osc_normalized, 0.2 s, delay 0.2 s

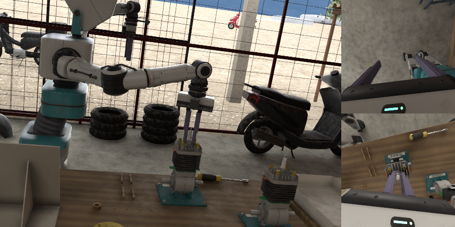R 520 -458 229, -1 1 -100, 94 -35 -1, 20. L 323 299 416, 0 0 -100, 0 -100 0, 128. Base. Camera 165 -1718 638, 20 95 -24, 97 -18 14

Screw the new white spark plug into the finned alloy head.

[-0.002, 0.000, -0.001, -0.003, 0.005, -0.204, 0.46, 0.000, 0.000, 0.000, 0.000, 0.000, 0.000, -1.00, 0.000, 0.000, 0.000]
